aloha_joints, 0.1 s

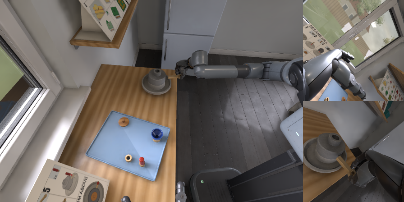R joints -29 45 18 116 14 -81 75, 345 -605 989, 1 0 -100, 27 -96 0, 18, tips 16 29 123, 25 64 125, 6 64 124, -14 43 56. L joints 17 38 -15 106 -89 23 -133, 583 46 1273, 14 -99 4, -99 -14 -1, 96, tips 17 13 122, 29 -106 124, 6 -107 125, -18 -107 121. Torso joints 786. Camera 598 85 1653, -7 -60 -79, -100 10 1
[0.299, 0.660, -0.259, 1.851, -1.562, 0.408, -2.319, 1.00, 0.017, 0.013, 0.122, 0.029, -0.106, 0.124, 0.006, -0.107, 0.125, -0.018, -0.107, 0.121, -0.515, 0.787, 0.314, 2.033, 0.252, -1.422, 1.310, 0.19, 0.016, 0.029, 0.123, 0.025, 0.064, 0.125, 0.006, 0.064, 0.124, -0.014, 0.043, 0.056, 0.786]

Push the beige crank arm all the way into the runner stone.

[0.297, 0.660, -0.257, 1.851, -1.558, 0.408, -2.323, 1.00, 0.017, 0.013, 0.122, 0.029, -0.106, 0.124, 0.006, -0.107, 0.125, -0.018, -0.107, 0.121, -0.493, 0.792, 0.314, 1.936, 0.254, -1.349, 1.284, 0.04, 0.021, 0.055, 0.114, 0.024, 0.049, 0.120, 0.006, 0.053, 0.119, -0.013, 0.043, 0.056, 0.786]
